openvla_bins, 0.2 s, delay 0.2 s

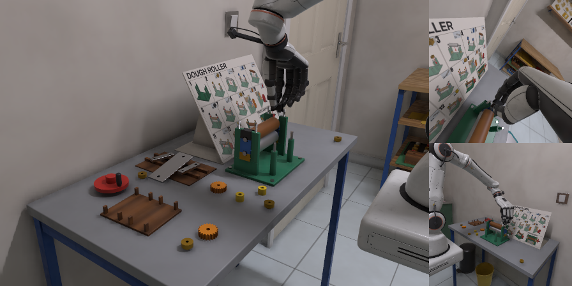R 189 -128 1151, -1 93 38, 57 -31 76, 14, tips 21 49 175, 29 84 178, 6 85 178, -18 80 173, -39 82 155. Base. Camera 496, 1 -93 -38

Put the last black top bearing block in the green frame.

128 128 128 128 128 128 1 128 129 127 128 128 128 128 128 128 128 128 128 128 128 128 128 128 128
